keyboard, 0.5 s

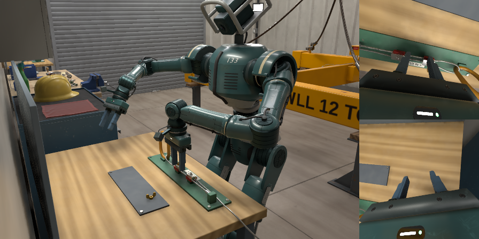R -324 424 1250, -42 79 -45, -73 0 68, 54. L -17 497 1011, 0 100 2, -50 -1 87, 43. Base. Camera 558, -1 31 95, 100 2 0

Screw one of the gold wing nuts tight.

L> d43 f1 w16
